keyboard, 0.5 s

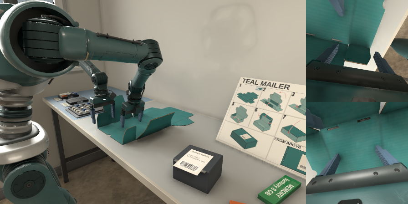R -121 405 977, -17 96 20, 76 0 65, 100. L -262 378 968, 1 100 1, -75 2 -66, 100. Base. Camera 422, -1 29 96, 100 2 0

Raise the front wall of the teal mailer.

R> d1 f2 L> d19 r22 w19
